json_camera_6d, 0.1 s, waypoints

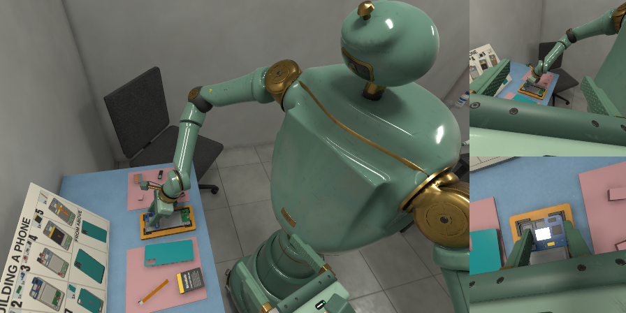R -302 217 971, -57 66 48, -25 -70 67, 48. L 64 173 466, -53 -56 64, 84 -24 49, 110. Base. Camera 898, 9 -71 -70
{"right": {"position": [-0.302, 0.217, 0.971], "rotation": [-0.781, -0.264, -0.566, -0.249, -0.699, 0.670], "gripper": 0.048}, "left": {"position": [0.064, 0.173, 0.466], "rotation": [0.120, -0.795, -0.595, 0.837, -0.241, 0.492], "gripper": 0.110}, "base": [0.000, 0.000, 0.000]}

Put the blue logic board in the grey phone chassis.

{"right": {"position": [-0.302, 0.220, 0.974], "rotation": [-0.781, -0.264, -0.566, -0.249, -0.698, 0.671], "gripper": 0.044}, "left": {"position": [0.064, 0.173, 0.467], "rotation": [0.118, -0.795, -0.595, 0.837, -0.243, 0.491], "gripper": 0.110}, "base": [0.000, 0.000, 0.000]}
